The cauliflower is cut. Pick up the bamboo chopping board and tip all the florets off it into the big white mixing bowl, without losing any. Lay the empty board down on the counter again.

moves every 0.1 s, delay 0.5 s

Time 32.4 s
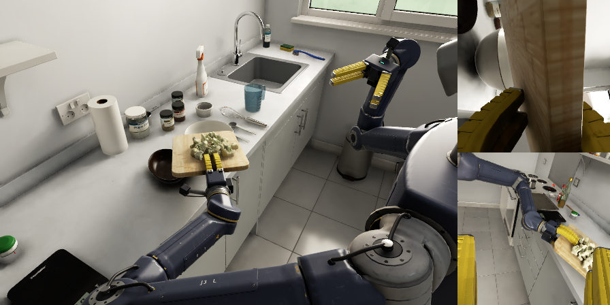C537 R585593445422524442438486577110e633665490 L484651440484502599499400502015e449629310

L500490503500500500500e498482506
L500490503500500501500e498482506
L500490503500500501500e499488504
L499491502501500500500e500493502
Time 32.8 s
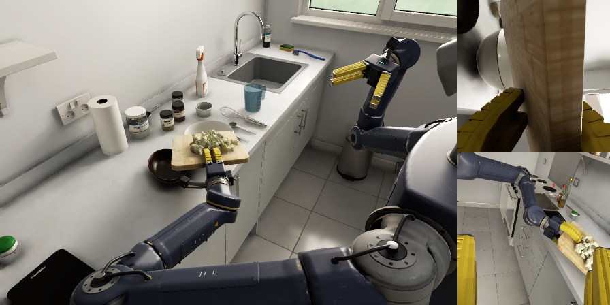C537 R585593445422524442438486577110e633665490 L484647441484509598498400508015e448623311

L499490503501500500500e500493502
L500491503500500500500e500493502
L500491503500500500500e500492503
L500491503500500500500e500493503
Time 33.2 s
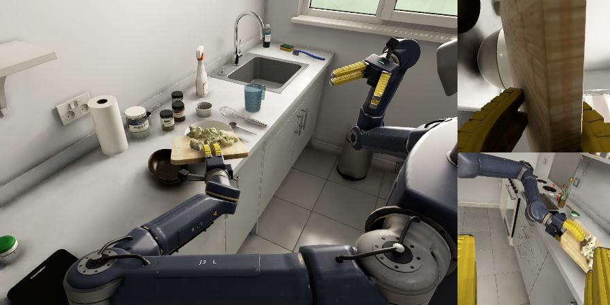C537 R585593445422524442438486577110e633665490 L484644442485514598498401514015e447614314

L499491503500500500500e500493503
L500491503499500500500e500492503
L500491503499500500500e500492503
L500490504500500500500e501491504
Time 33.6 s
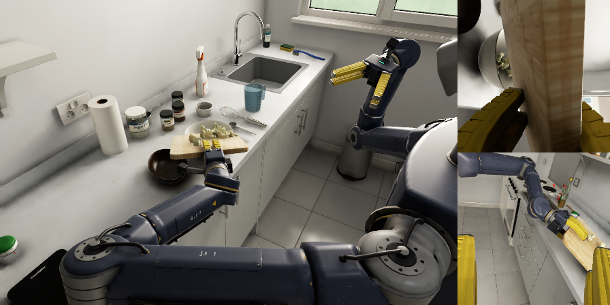C537 R585593445422524442438486577110e633665490 L483641443485519597497402519015e447607316

L500490504500500500500e501490504
L499490504499500500500e501489504
L499490504498500500500e502488505
L499490505499500500500e502488505
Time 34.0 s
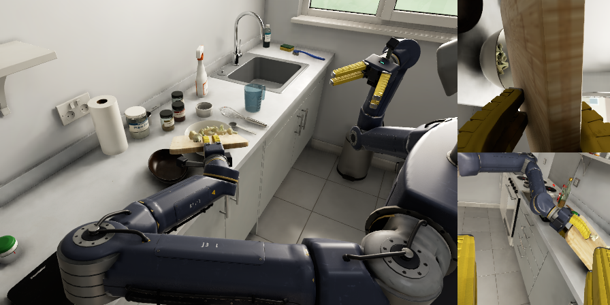C537 R585593445422524442438486577110e633665490 L483638444485524596496403524015e447601318

L499490505499500501500e502490505
L499492504500500501500e502492504
L500494502501500500500e501496502
L500495501502500500500e500501501
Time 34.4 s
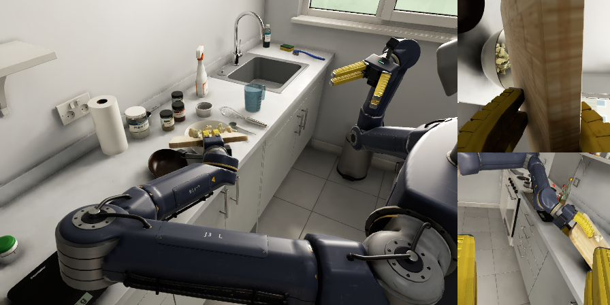C537 R585593445422524442438486577110e633665490 L483635446485530594495405530015e448593320

Le499504500
L500497500502500501500e499506499
Le499506499
Le499506499
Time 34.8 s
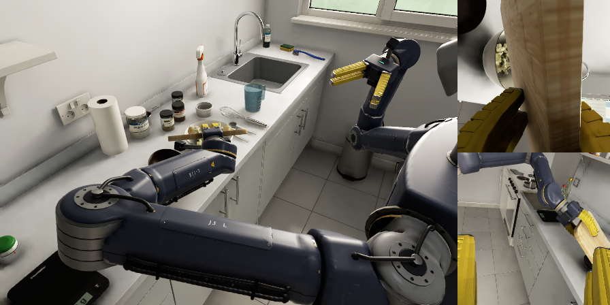C537 R585593445422524442438486577110e633665490 L483632448485535592494406535015e449586322

Le499507499
Le499507499
L500498499e498507498
L499500494504498501500e497512494
